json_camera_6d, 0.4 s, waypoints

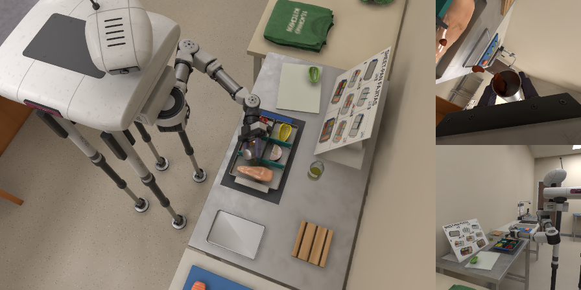R 130 42 1314, -2 92 -40, 67 -28 -68, 44. Base. Camera 1361, -8 -44 -90
{"arm": {"position": [0.130, 0.042, 1.314], "rotation": [0.738, 0.285, 0.612, 0.675, -0.282, -0.682], "gripper": 0.044}, "base": [0.000, 0.000, 0.000]}

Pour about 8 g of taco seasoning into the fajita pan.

{"arm": {"position": [0.122, 0.062, 1.305], "rotation": [0.451, 0.366, 0.814, 0.892, -0.167, -0.420], "gripper": 0.034}, "base": [0.000, 0.000, 0.000]}
